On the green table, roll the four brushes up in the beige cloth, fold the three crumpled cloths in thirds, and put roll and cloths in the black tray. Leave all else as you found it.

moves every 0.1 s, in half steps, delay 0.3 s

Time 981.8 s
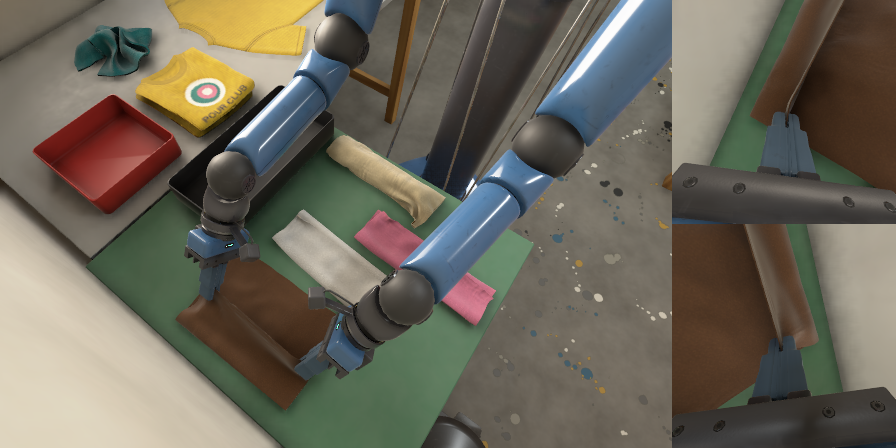C563 R442670305473576440446437444002e501616407 L487669274436569467523558578002e580616349

R506496506498500501514 L503496505501500502518
R506496506 L504498507
R504496507500500500504 L506498506500500500504
R503496505 L504496507
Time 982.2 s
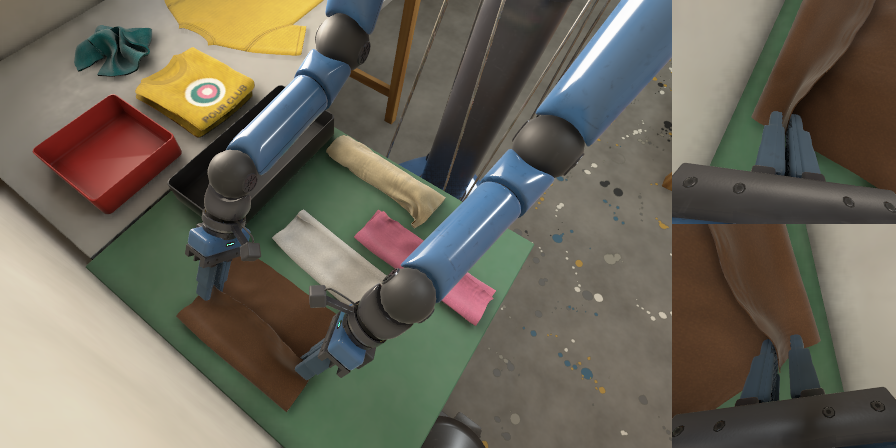C563 R443670306473575440445437445020e502617409 L487669275436569467523558578020e581616350

R504496507 L504496507
R508496511 L507494510
R512494514502500499500 L510492515501500497500
R514488517504498498500 L513490520503502496500
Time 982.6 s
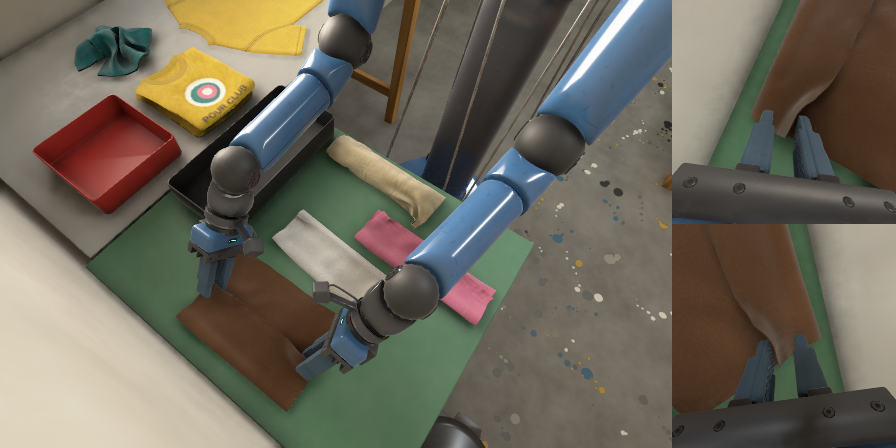C563 R444669308473575440445437445024e503618410 L488668276436569467523558578024e582617352

R516484521504498498504 L514486522503502496504
R515484524507498496500 L517484523502504492500
R517480523511498494509 L515482524505506488508
R516476521516498491500 L512478523508506482500
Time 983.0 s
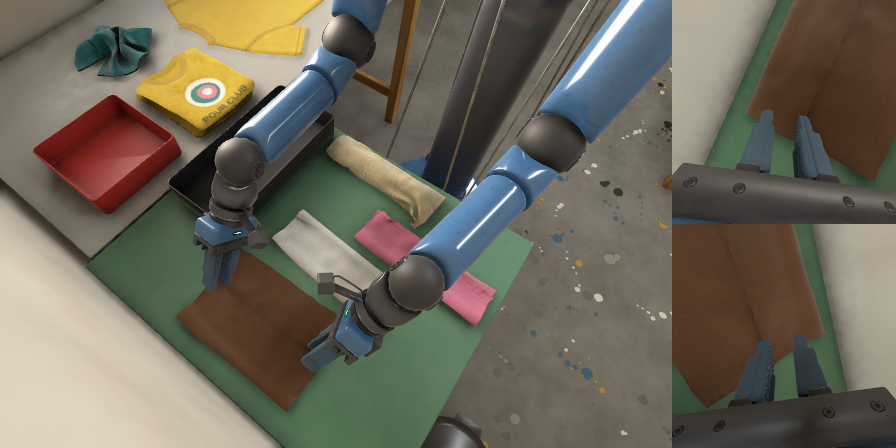C563 R446667311474576441445438444024e504619412 L491666279437571469525557578024e584619354

R517476523522496490513 L513478525510508476506
R514476522524496489500 L512480526511508474500
R514482522526496488500 L512484526512508473500
R517490523525496487500 L513490525512508473500
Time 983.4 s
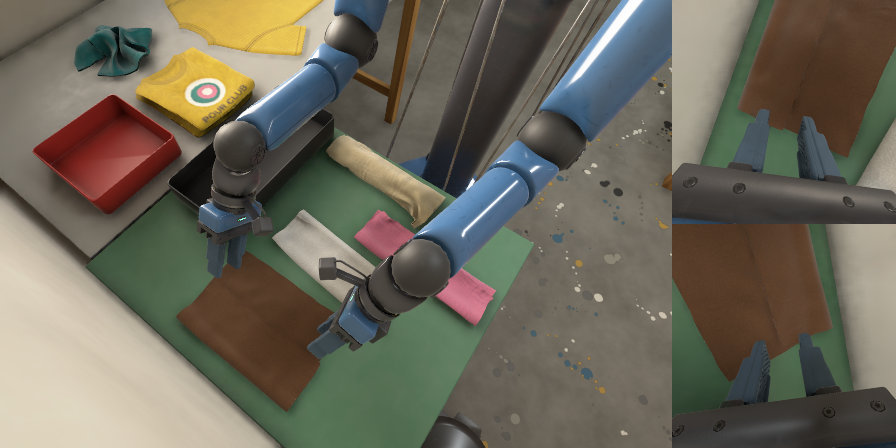C563 R450662316479583449443447437037e505620414 L494662285444579475534550580036e585620355

R517496523525498487500 L512496523512508473500
R517504523527498487500 L512504526513506470500
R516508521527496487503 L510510527514506467500
R514512522526496486500 L511512524515506469500
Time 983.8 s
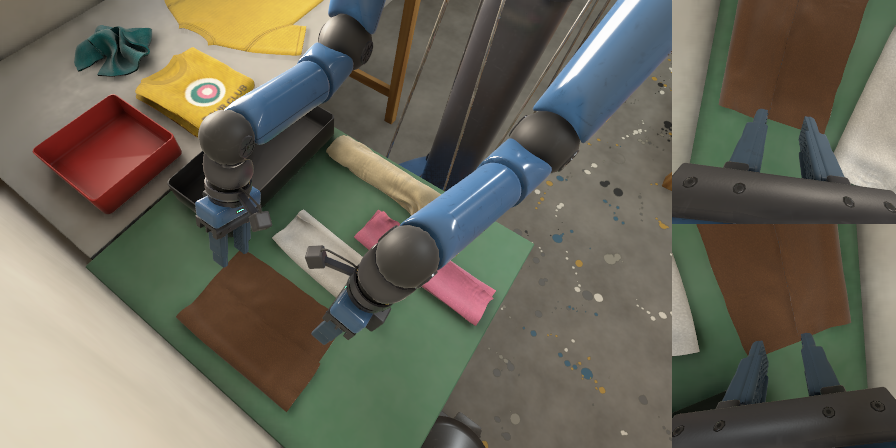C563 R454659321488593465441465427037e503617409 L497659290460590485548535581036e580617353

R514512522525498487500 L510510522514504472500
R511508517519498489500 L509510520511502478500
R509506513514498492500 L506508515507502483500
R507504508509500495500
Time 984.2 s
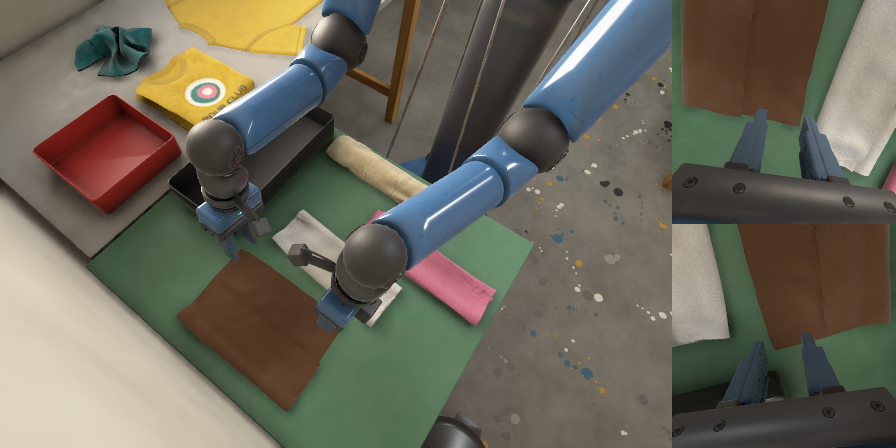C563 R457661326498599484440486421037e500614404 L499662295482598497557513581036e572612349

hold
hold
hold
hold
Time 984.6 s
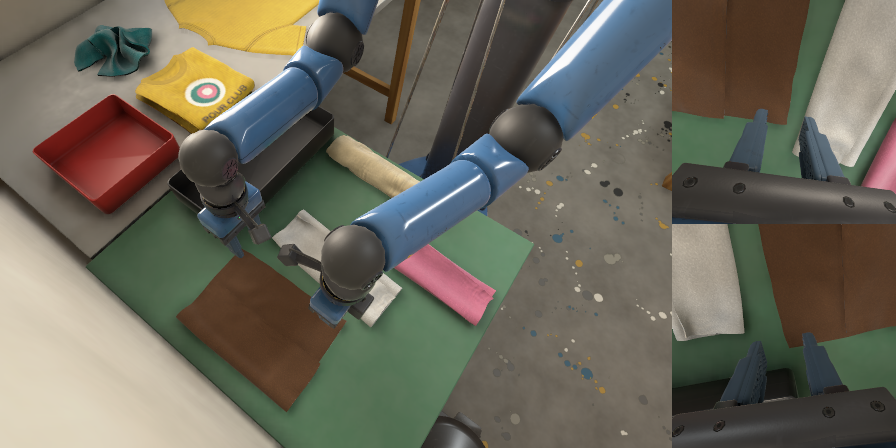C563 R459663328503600494440497420040e498611400 L500663298492600501559504581036e568608347

hold
R500498500 L501498502
Re500508500 L501498502502500499500e499508498
R500498500e499518498 L500498500e496516497
Re499524498 Le496524497
Re498528496 Le499530498
Re498532496 Le497532499
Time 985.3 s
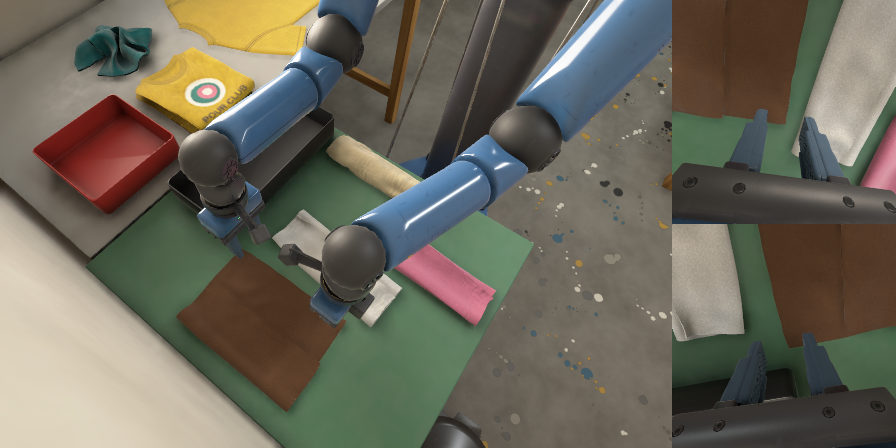C563 R459663328503600493440497420040e498612400 L500663298492600502559503581036e568609347

Re497532495 Le496532497
Re497530495 L500498500e496530497
R500500500e497526495 Le496526497
Re498520496 L500500500e497520499
